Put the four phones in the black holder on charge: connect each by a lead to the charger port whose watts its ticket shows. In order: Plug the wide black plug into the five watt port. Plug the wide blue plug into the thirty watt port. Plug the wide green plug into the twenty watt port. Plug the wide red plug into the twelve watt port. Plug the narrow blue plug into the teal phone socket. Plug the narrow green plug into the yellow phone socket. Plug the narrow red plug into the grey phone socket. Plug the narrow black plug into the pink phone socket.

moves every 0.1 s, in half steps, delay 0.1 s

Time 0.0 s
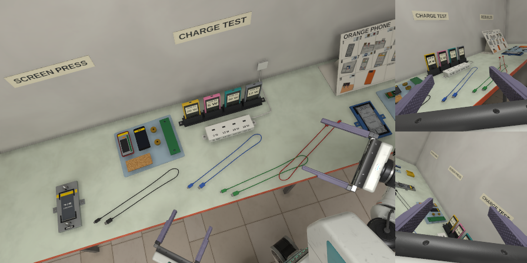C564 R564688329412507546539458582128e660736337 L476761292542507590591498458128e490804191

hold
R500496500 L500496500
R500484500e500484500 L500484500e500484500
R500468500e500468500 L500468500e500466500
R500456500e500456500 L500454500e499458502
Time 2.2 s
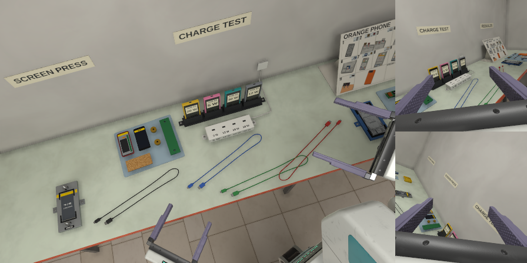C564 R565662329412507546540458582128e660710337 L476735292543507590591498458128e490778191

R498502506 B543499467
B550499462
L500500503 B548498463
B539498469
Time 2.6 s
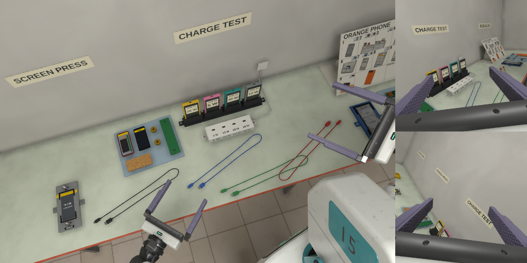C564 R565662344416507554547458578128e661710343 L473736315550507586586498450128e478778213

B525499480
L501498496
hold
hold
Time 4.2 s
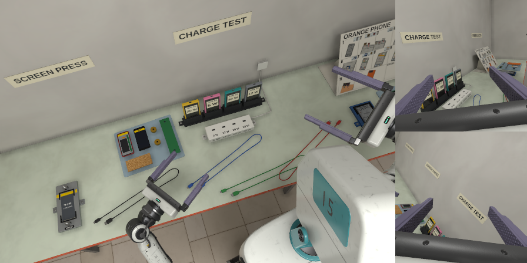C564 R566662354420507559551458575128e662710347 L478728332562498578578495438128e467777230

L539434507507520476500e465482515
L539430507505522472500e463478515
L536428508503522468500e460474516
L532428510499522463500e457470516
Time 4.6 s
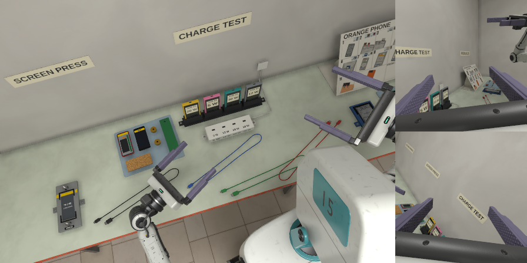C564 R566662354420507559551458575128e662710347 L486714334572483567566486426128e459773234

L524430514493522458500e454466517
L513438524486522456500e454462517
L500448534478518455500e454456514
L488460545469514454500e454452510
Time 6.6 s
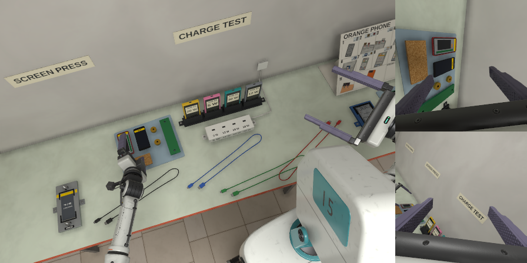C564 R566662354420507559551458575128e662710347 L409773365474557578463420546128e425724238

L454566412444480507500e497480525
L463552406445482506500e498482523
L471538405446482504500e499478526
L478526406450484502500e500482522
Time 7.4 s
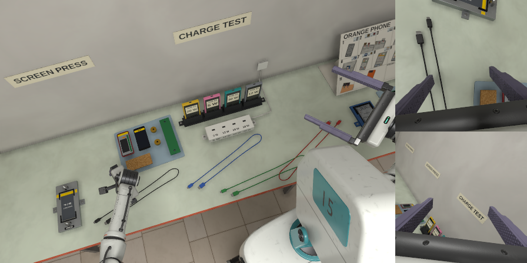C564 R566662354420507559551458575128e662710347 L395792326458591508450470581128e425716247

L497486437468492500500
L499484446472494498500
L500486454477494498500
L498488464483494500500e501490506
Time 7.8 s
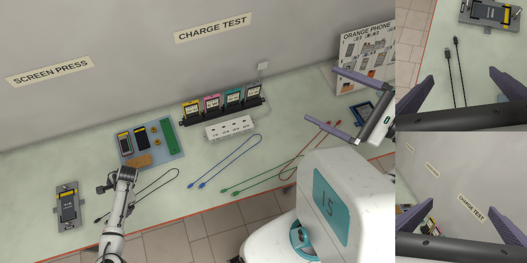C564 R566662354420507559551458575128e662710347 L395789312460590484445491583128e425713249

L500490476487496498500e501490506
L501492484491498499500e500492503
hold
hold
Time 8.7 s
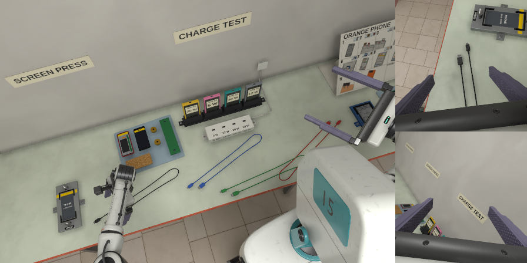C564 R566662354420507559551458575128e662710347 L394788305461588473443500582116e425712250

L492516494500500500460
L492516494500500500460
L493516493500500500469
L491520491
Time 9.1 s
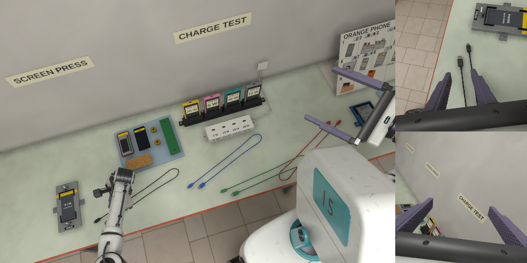C564 R566662354420507559551458575128e662710347 L392792303461588473443500582036e425713250

L475538483
L462554474
L466548476
L476530486
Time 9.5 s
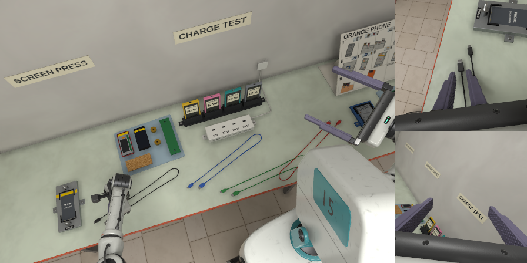C564 R566662354420507559551458575128e662710347 L388800300461588472443500582024e425716248

L489516492
L495510497
L498506499
hold
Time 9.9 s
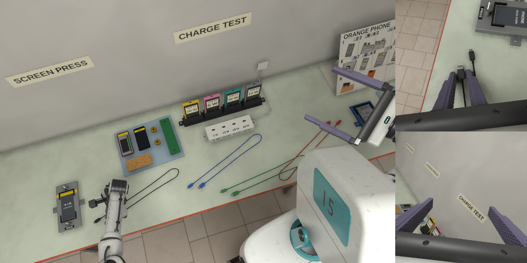C564 R566662354420507559551458575128e662710347 L384804297461588473443500582024e425717248

hold
L498506499500500500476
hold
hold
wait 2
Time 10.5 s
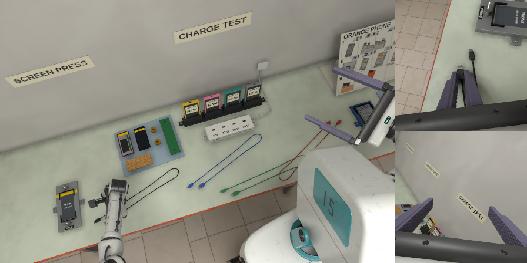C564 R566662354420507559551458575128e662710347 L384804297461588472443500582015e425717248

hold
L503494502
L511474508
L531454522
L559446538501498498500
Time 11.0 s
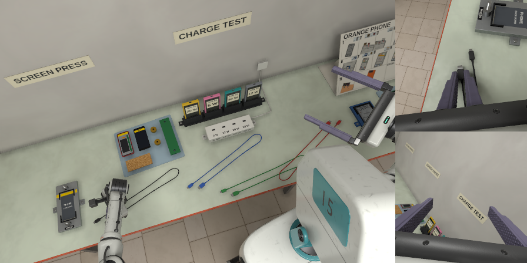C564 R566662354420507559551458575128e662710347 L385802298461588473443500582015e425717247

L580448553505492493500e503478534
L594458561509486484500
L602466567514482480500
L606472572517480480500
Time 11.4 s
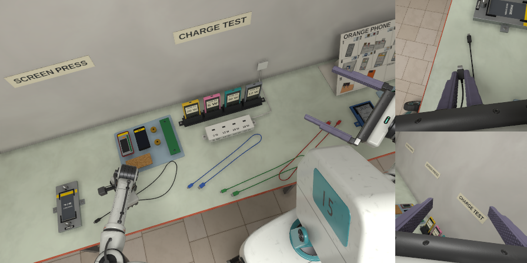C564 R566662354420507559551458575128e662710347 L401791309467591475438500579015e425713253

L608478573518478478500
L607482574520476478500
L605484576522476479500e512502532
L605486576524476480500e511500530
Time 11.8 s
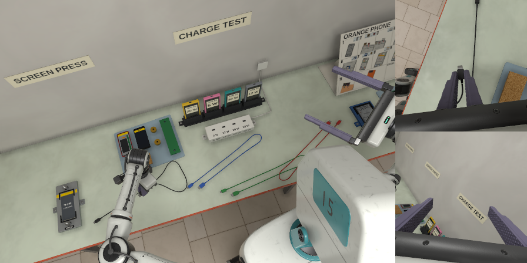C564 R566662354420507559551458575128e662710347 L425786325485597484426500568015e428713261

L606488579527474479500e510504524
L606490582529474479500e510508521
L604490582533472481500
L603492584534470482500
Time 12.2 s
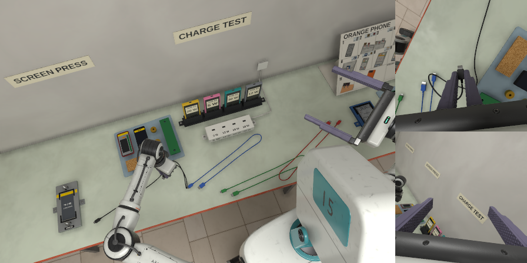C564 R566662354420507559551458575128e662710347 L448783342501600502415500552015e430714268

L600492587537468482500
L597494587540466484500
L592496588545464488500
L588498591548464490500
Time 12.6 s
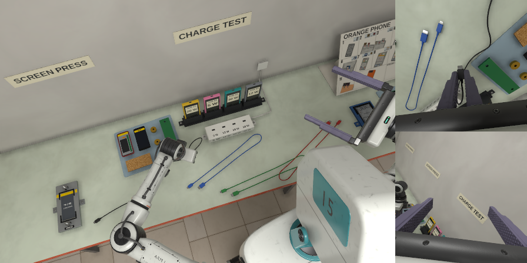C564 R566662354420507559551458575128e662710347 L470782361509595530405500530015e433719272

L580500588549464493500e529540532
L569504582549462495500
L557504576549462500500
L545508568549464503500
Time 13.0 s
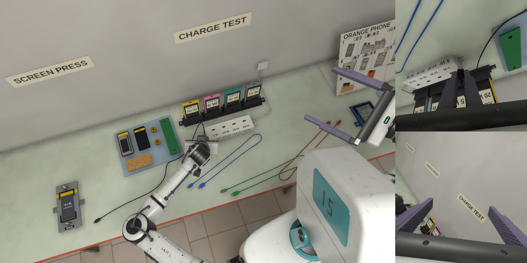C564 R566662354420507559551458575128e662710347 L488782380501578563400500502015e440728279

L529510557545466505500
L516512543539470507500
L507518532529478508500
L501526523515488506500
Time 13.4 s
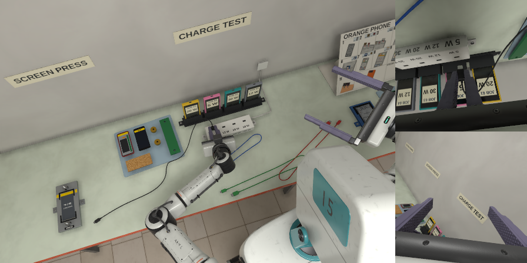C564 R566662354420507559551458575128e662710347 L495784393481554582403501477015e453743286

L498524513
L498512506
L499504502
Le496492502
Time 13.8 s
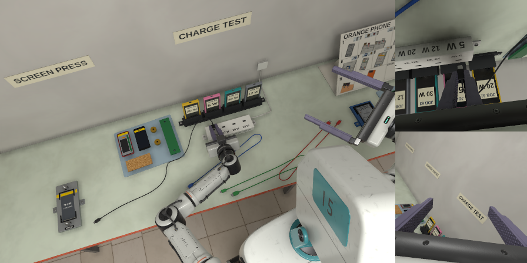C564 R566662354420507559551458575128e662710347 L496788396475548584404500472015e458748287

hold
hold
hold
L501508498
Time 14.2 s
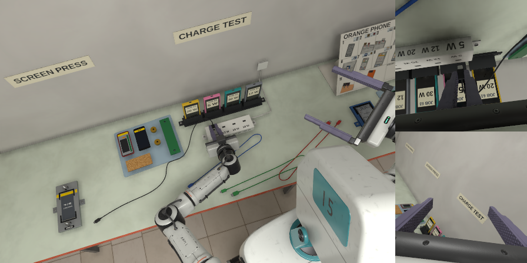C564 R566662354420507559551458575128e662710347 L496788396476548584404500472015e458747288

L503514500501500498500
L503516500
L501514498
L501516498
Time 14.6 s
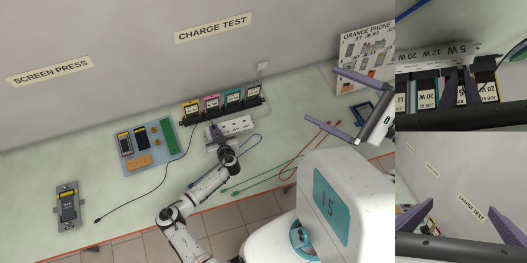C564 R566662354420507559551458575128e662710347 L496790396476547585404501472015e459748287

L500518500498500499500
hold
hold
hold
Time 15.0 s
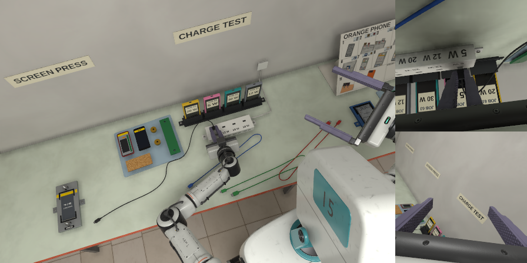C564 R566662354420507559551458575128e662710347 L496792396476547585404501472015e459749287

L498518499496500499500
L498526499
L500532497494500498500
L500534497492500497500
L500530497
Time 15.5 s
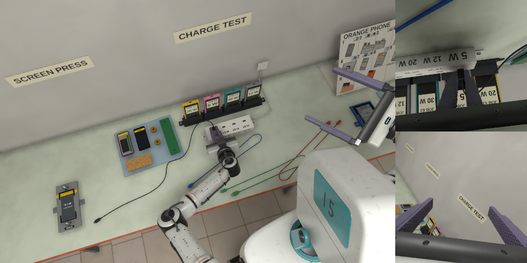C564 R566662354420507559551458575128e662710347 L496794396476547585404501472015e460750286

L500528497
L498516499496500499500
L498506499498500499500
L498502499500500500500
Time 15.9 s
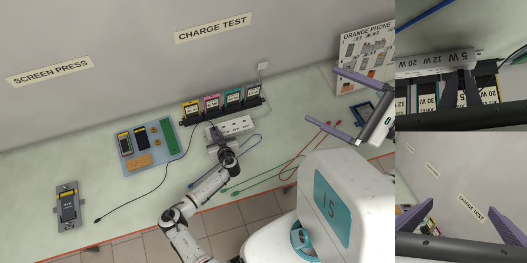C564 R566662354420507559551458575128e662710347 L496794396476547585404501472015e460750286

hold
hold
L498502499498500499510
hold
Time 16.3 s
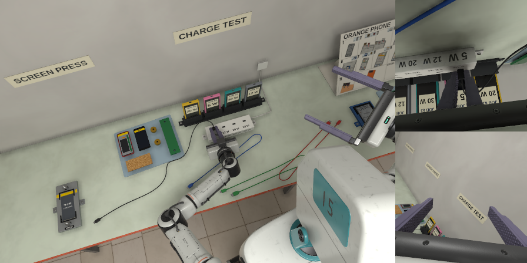C564 R566662354420507559551458575128e662710347 L496794396476547585404501473015e460751286

hold
L500500500
L501498498e498494503
L505488482e490492498
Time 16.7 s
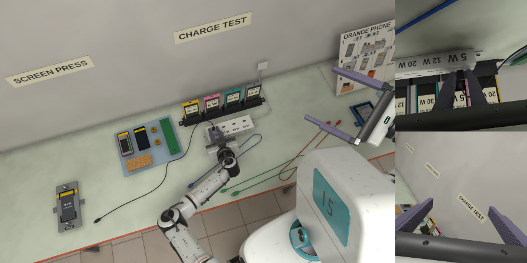C564 R566662354420507559551458575128e662710347 L496794396476547585404501472025e459751286

L506474460
L496458439498498499500
L481448423494494498500
L459442415488490496500e447470468
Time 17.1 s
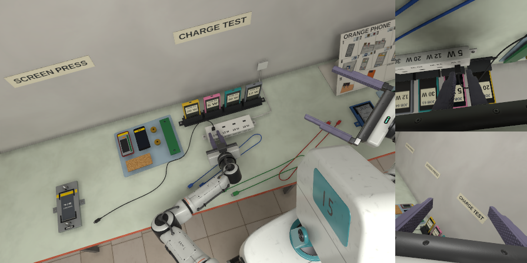C564 R566662354420507559551458575128e662710347 L496787385476548584404501471025e455749283

L441444413482486495500e444460466
L427448415477484494500e443458460
L418452418476484493500e444456454
L413454422479484492500e446454448
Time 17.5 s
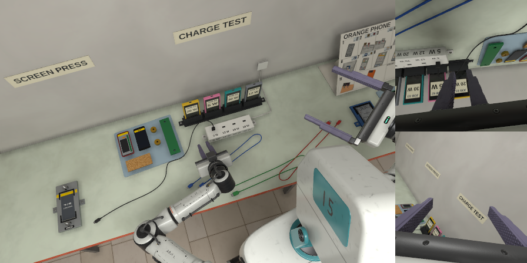C564 R566662354420507559551458575128e662710347 L483776367471561574407501462025e443742275

Re495500504 L409458424480486491500e449452437
L405462426480486491500e452450430
L402462427481486492500e459448425
L403464430481486492500
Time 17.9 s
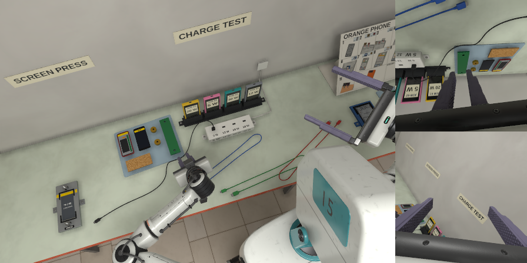C564 R566662354420507559551458575128e662710347 L463767350468573561412501453025e431731261

L402468431482486490500
L399472432482486490500
L398476433482486490500
L400480437485486490500
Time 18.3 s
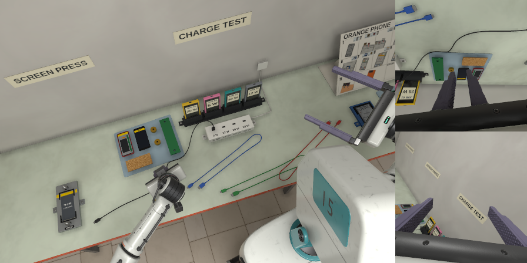C564 R566662354420507559551458575128e662710347 L441760335468582547417500444025e425721242

L405486441487488491500
L415496448487490491500
L430506456489490492500
L452516471493492495500
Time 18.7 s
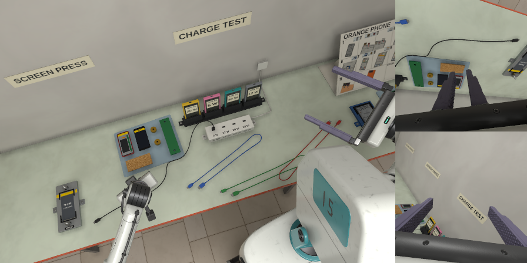C564 R566662354420507559551458575128e662710347 L421758322472589536422501437025e425715227

L470522484496496499500
L486516492
L497506498
L500502500500500500500
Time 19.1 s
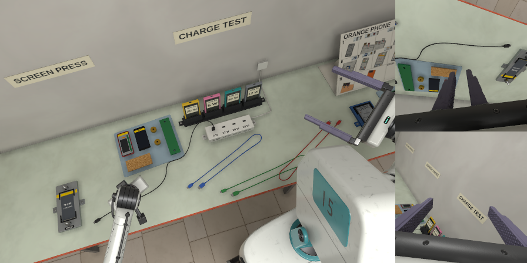C564 R566662354420507559551458575128e662710347 L416761319472590533424500435025e425714224

hold
L500500500
R498500499
R495502497496498502500
R490504493491494503500
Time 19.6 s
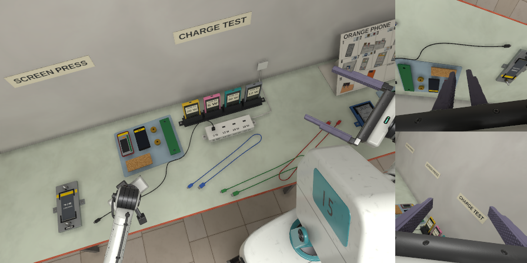C564 R566662354420507559551458575128e662710347 L416761319472590533424500435025e425714223

R485508490485490507500
R480508486482488509500e496508502
R475510483476486510500e494508505
R473510476472484512500e494510505
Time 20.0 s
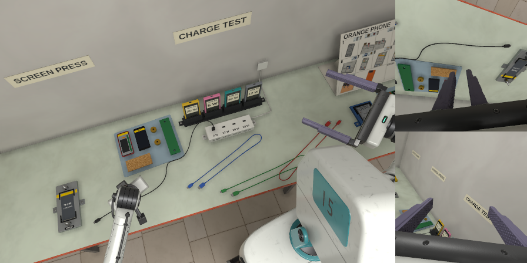C564 R563663352416509553548468582128e661711348 L416761319472590533424500435025e425714223

R469512471466480513500e490514508
R467510467461478514500e488516511
R466508462454476517500e489520509
R466506457447474517500e485522511
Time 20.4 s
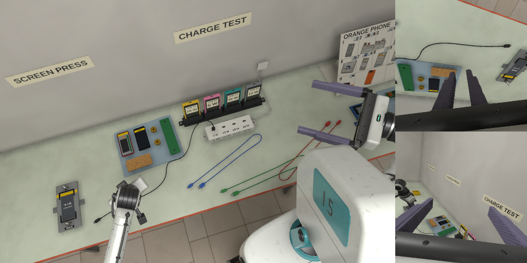C564 R556666346408512538537495593128e658714350 L416761319472590533424500435025e425714223

R470502455441472518500e483526510
R473498452436470519500e483530507
R475492448430468517500e479530510
R479484449424466515500e476530510
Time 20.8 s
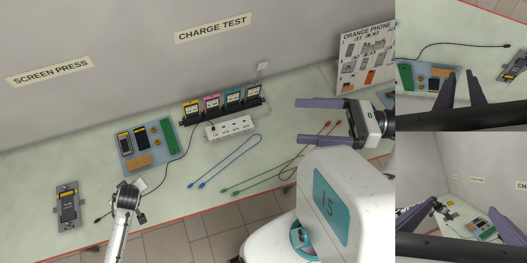C564 R549666336401510512515540590128e655719352 L416761319472590533424500435025e425714224

R487476452416464515500e477534506
R495466455408462514500e478540504
R501454457403454513500e476540503
R504446459418450513500e479530502
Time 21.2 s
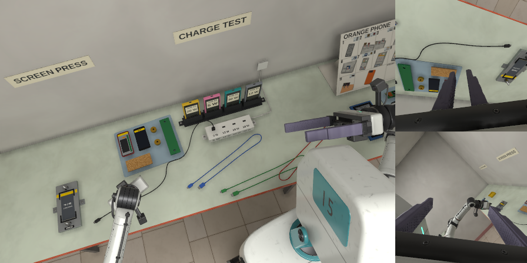C564 R547661325402497482488587548128e650727353 L416761319472590533424500435025e425714224

R505448465450454516500e483514503
R505450472476462520500e485502507
R501450488486470524500e489494509
R495448507483480527500e489496509
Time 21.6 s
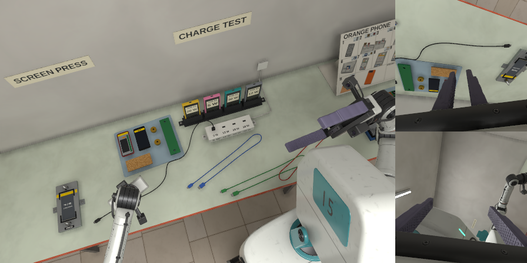C564 R547650317415473456470595500128e646730354 L416761319472590533424500435025e425714224

R489450529479488527500e490496508
R482454551474496523500e494492505
R470464574467504519500e494492505
R456478594465512512500e493492507
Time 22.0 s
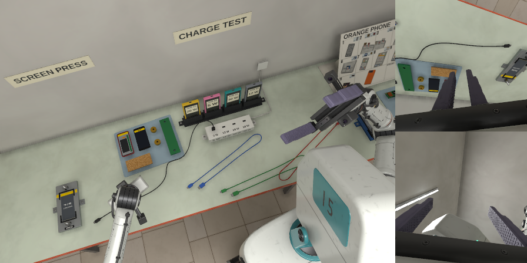C564 R545639323427450453453586481128e644729356 L416761319472590533424500435025e425714224

R443498609465518505500e491492506 Le497494498
R431524620466524496500e494490505
R419554626466530486500e494490505
R412584626468532475500e494490505
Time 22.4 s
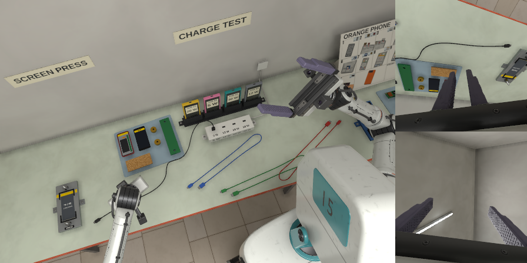C564 R533638346425438477446577466128e642727357 L416761319472590533424500435025e425713223

R405618622469530464500
R394668617459526450500e483500507
R377732600436514438500e460518511
R375764564407502438500
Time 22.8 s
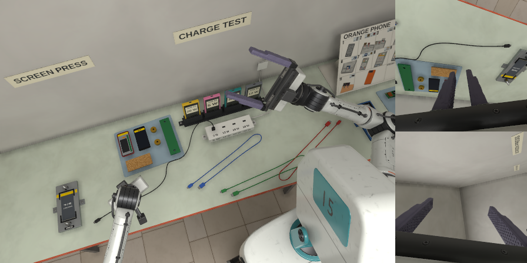C564 R511664373410458510459580456128e639726359 L416761319472590533424500435025e425713223

R403728530388498454500e437536510 L500500500
R442660513389502474500e449524506
R465612508397508484500e461514504
R474596502402512487500e463510504
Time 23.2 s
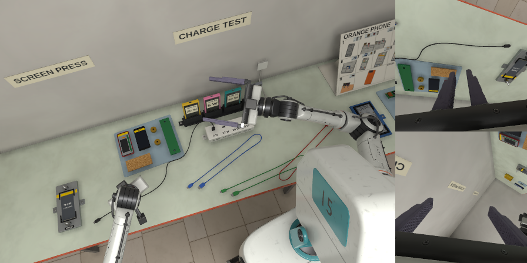C564 R490712383403505522481536409128e627733361 L416761319472590533424500435025e425714223

R476594496406516488500e464510502
R480594491410520486500e464510502
R484590484413522485500e466510500
R487586476418524484500e466510500
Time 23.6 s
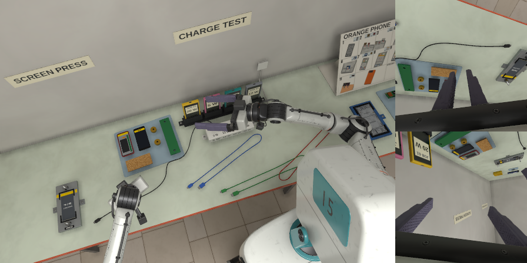C564 R485733382407531520471469409128e619736361 L416761319472590533424500435025e425713223

R491582472421526484500e467508499
R496578468422526482500e470508498
R498576464426528480500e470508498
R500572461432530479500e468508497
